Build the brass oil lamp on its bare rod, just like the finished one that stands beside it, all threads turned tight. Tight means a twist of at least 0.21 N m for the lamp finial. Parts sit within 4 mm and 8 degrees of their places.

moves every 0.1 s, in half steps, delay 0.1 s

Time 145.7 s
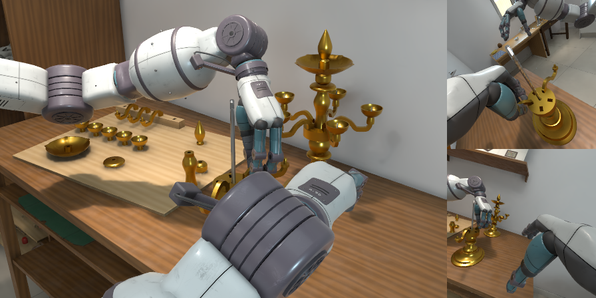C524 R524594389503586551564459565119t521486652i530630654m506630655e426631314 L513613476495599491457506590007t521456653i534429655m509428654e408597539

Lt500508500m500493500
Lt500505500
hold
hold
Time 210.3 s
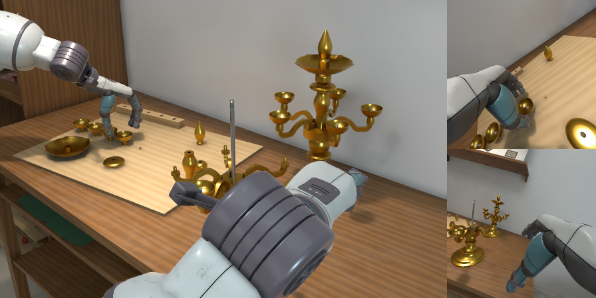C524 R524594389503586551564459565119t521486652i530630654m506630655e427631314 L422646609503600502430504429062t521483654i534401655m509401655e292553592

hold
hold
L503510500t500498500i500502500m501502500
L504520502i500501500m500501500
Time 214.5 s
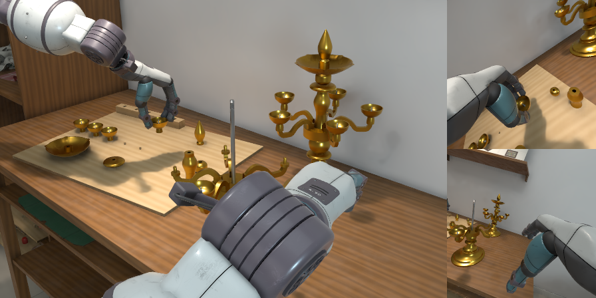C524 R524594389503586551564460565119t521486652i530630654m506630655e427631314 L456624570502600502430503429042t522473653i533410655m509411655e329546594

L578466408499502501500e611482477
L578460408e607480473
L578462408e611482466
L578462408e607480461
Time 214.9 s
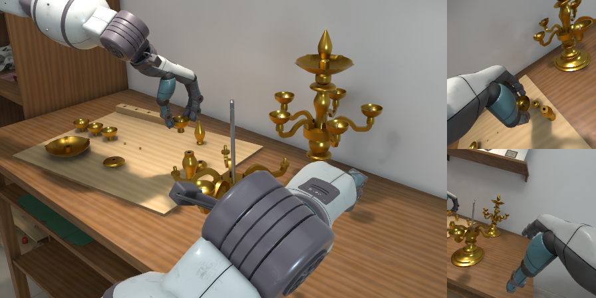C524 R524594389503586551564460565119t521486652i530630654m506630655e426631314 L472616552501600502429502429042t522473653i533410655m509411655e351542590

L578464408e609482454
L580460407e606480449
L577464407e600480446
L578462408e596480441
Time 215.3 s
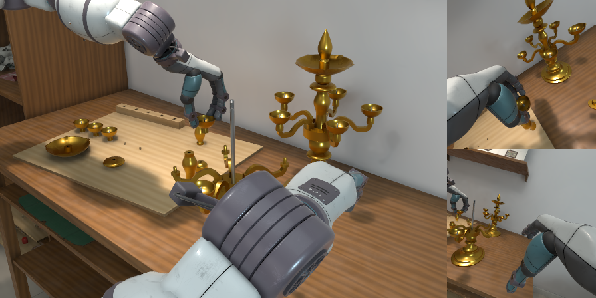C524 R524594389503586551564460565119t521486652i530630654m506630655e427631314 L488609533501600502429502429042t522473653i533410655m509411655e372539581

L578460408e593478436
L577466407e593484430
L578464406e589484426
L577468404e587486420
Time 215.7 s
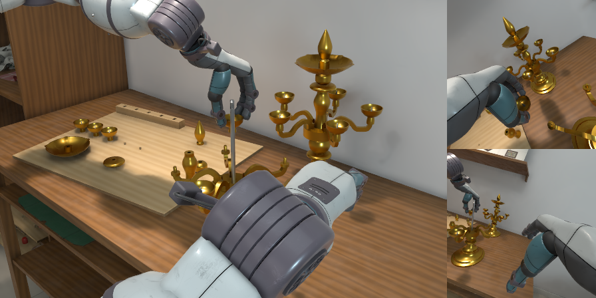C524 R524594389503586551564460565119t521486652i530630654m506630655e427631314 L504601515501600502429502429042t522473653i533410655m509411655e392534568

L577468404e582488416
L574472404e578488411
L570482405e573494411
L561492416
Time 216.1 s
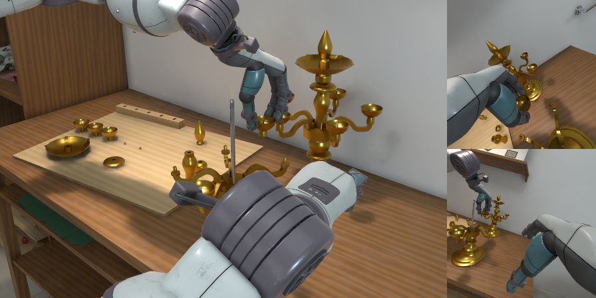C524 R524594389503586551564460565119t521486652i530630654m506630655e426631314 L519596495501600502429502429042t522473653i533410655m509411655e409532552

L547508430
L526524458
L510532485
L501526501
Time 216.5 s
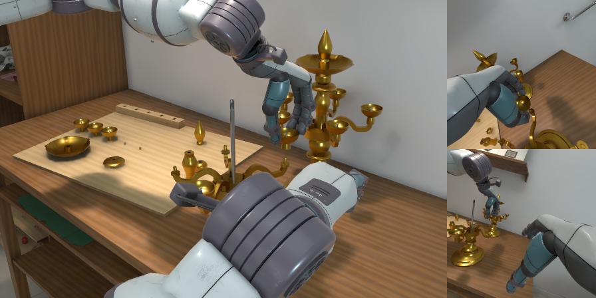C524 R524594389503586551564459565119t521486652i530630654m506630655e427631314 L528598483501600502429502429042t522473653i533410655m509411655e419534538

L500514503
hold
L499502499
hold
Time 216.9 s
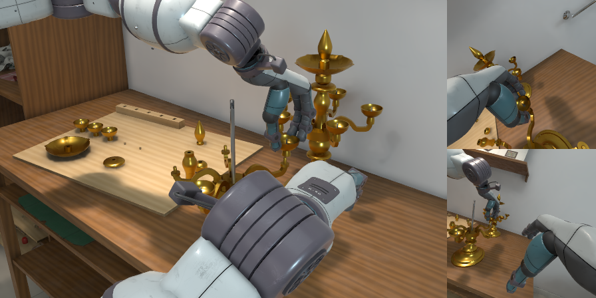C524 R524594389503586551564459565119t521486652i530630654m506630655e427631314 L528601483502600502429502429042t522473653i533410655m509411655e420536538

hold
hold
L499502501500500503500
L499504501501500504500e503494494
Le503492494
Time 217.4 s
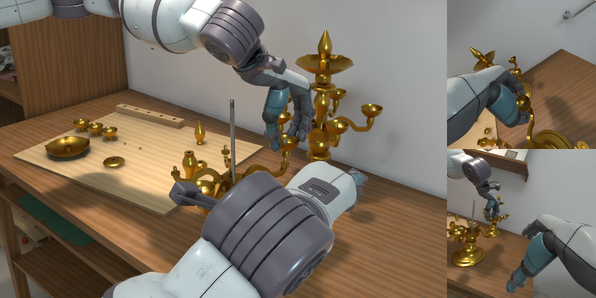C524 R524594389503586551564459565119t521486652i530630654m506630655e427631314 L528601484501600502429502429042t522473653i533410655m509411655e420536538

L500502500
L500502500t500490499i500506499m500506498
L500506500
L500510500
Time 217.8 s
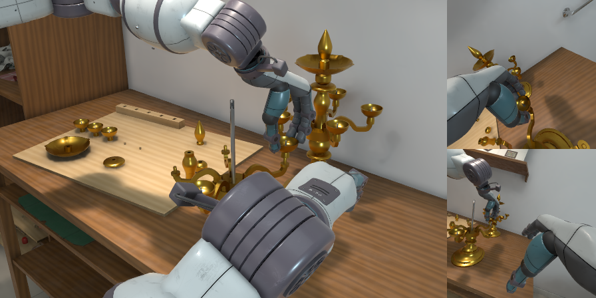C524 R524594389503586551564459565119t521486652i530630654m506630655e427631314 L528602484500600502429502429042t522473653i534410655m509411655e420535537

L500510500
hold
hold
hold
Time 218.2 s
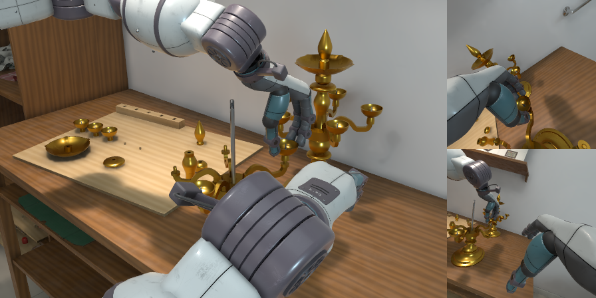C524 R524594389503586551564459565119t521486652i530630654m506630655e427631314 L528603484500600502429502429042t521474654i534411655m509412654e420537537

L500504500
L500506500499500501500
L499510501
L500508503497500500500t501492498i499504499m500504499
L500506500497500500500t500497500i500501500m500501500
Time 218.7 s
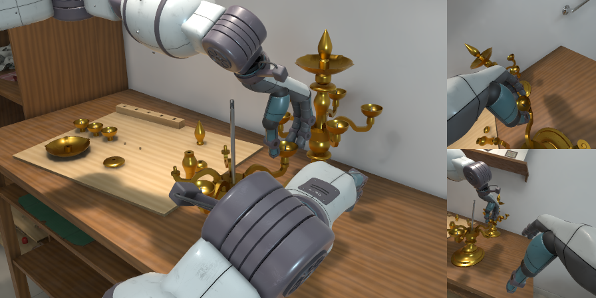C524 R524594389503586551564459565119t521486652i530630654m506630655e427631314 L527604484499600502429501429042t521474654i534411655m509412654e420537537

L500502500t500501500i500499500m500499500
hold
Lt500501500i500499500m500499500
Li500499500m500499500
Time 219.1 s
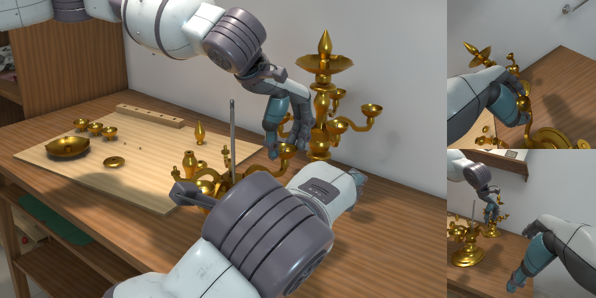C524 R524594389503586551564459565119t521486652i530630654m506630655e427631314 L527605484499600501429500429045t521476654i534410655m509410655e420538538

Lt500503500i500497500m500497500
Lt500506500i500494500m500493500
Lt500507500i500493500m500493500
Lt500504500
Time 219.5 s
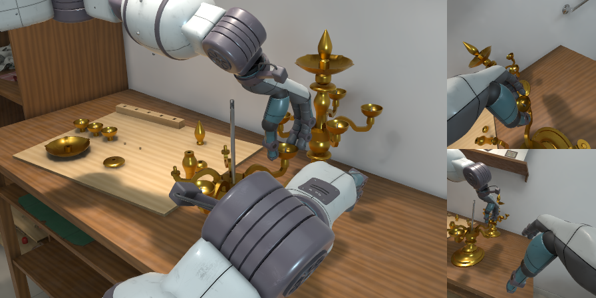C524 R524594389503586551564459565119t521486652i530630654m506630655e427631314 L527605484499600501429500429051t521478654i534407655m509407655e420538538

hold
hold
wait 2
L500484500
L496468504m500499500
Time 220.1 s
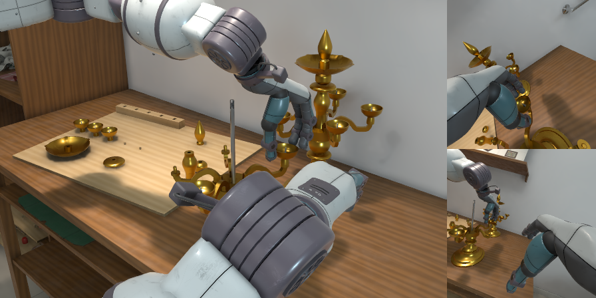C524 R524594389503586551564459565119t521486652i530630654m506630655e427631314 L527605484499600501429500429060t521482654i534402655m509402655e420538538

L483464519t500501500i499499500
L467478540m500499500e468478542
L442496569e448484570
L423504590e427492592
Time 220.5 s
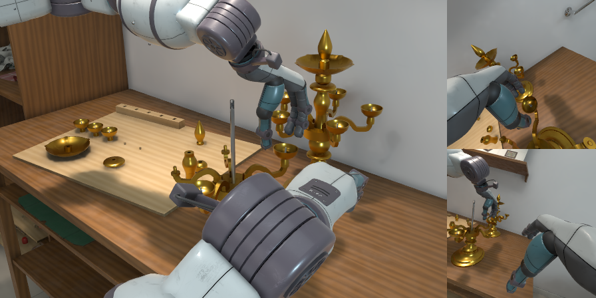C524 R524594389503586551564459565119t521486652i530630654m506630655e427631314 L524600487499600501429500429061t521483654i533401655m509401655e417535542

L409516604500500500500e413502603
L407512608e403502601
L407510608e396502597
L406514607e392506590
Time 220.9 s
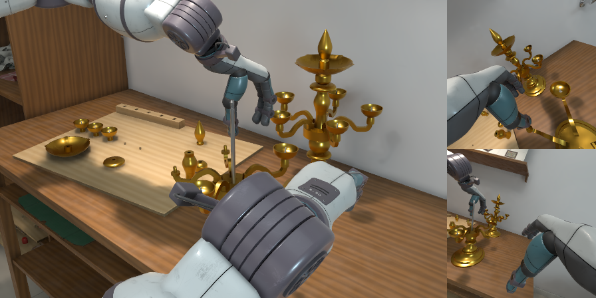C524 R524594389503586551564459565119t521486652i530630654m506630655e426631314 L508601507501600501429501429062t521483654i533401655m509401655e400534561

L406516607e388506582
L409516607500500500500e382508577
L409520607e384516567
L409522607e378516561
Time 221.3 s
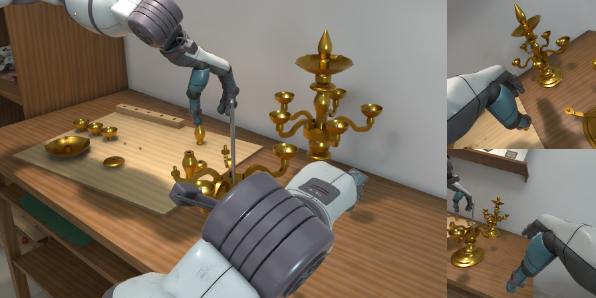C524 R524594389503586551564459565119t521486652i530630654m506630655e426631314 L489604528501600501429501430062t521483654i533401655m509401655e377535578

L409522607e376514552
L407526605500498500500e370518547
L409528604e370520538
L407532605e371520530
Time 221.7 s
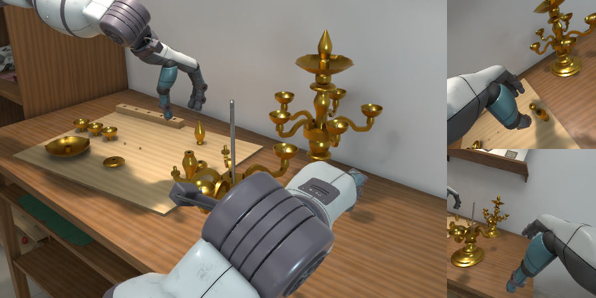C524 R524594389503586551564459565119t521486652i530630654m506630655e427631314 L470609549502600501429502429062t521483654i533401655m509401655e352539589

L410532606501500501500e372522523
L410534606e371522516
L411538604501500499500e374522507
L411538604e378520500
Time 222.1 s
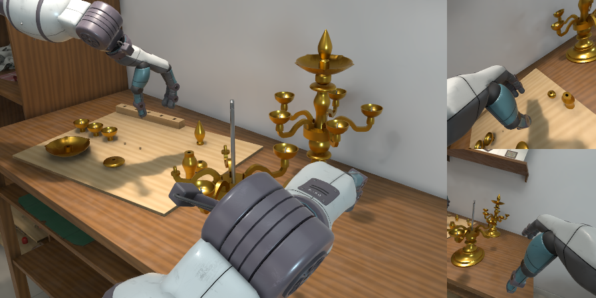C524 R524594389503586551564459565119t521486652i530630654m506630655e426631314 L451616570501600502429502429062t521483654i533401655m509401655e326543594

L410542603e381522495
L410544603e390522489
L413540603e394518485
L412542601e401518481
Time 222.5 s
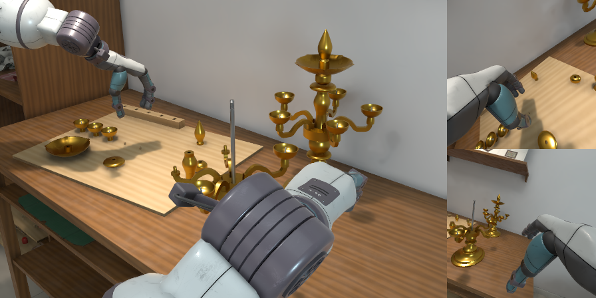C524 R524594389503586551564459565119t521486652i530630654m506630655e426631314 L433624591502600502429503429062t521483654i533401655m509401655e301547593

L412544601501500499500e407518478
L416544597e418512478
L432556576e445510483
L455562551
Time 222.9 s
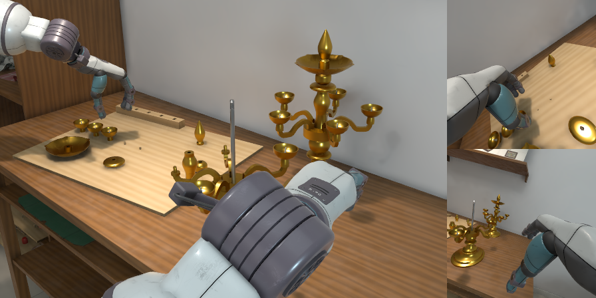C524 R524594389503586551564459565119t521486652i530630654m506630655e426631314 L415632611502600502429503429062t521483654i533401655m509401655e283551589

L478558526
L493550510
L501528501
L501510499
